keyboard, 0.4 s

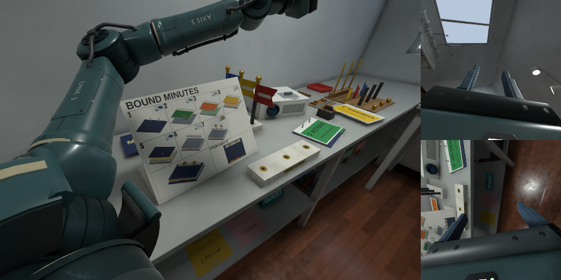R 528 259 264, -16 81 56, 68 50 -53, 110. L 269 -107 495, 88 -40 25, -34 -90 -27, 50. Base. Head 43 34. Camera 433, 0 56 83, 100 0 0

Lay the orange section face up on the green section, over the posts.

L> a110 r16 w66 k3 q8 j9
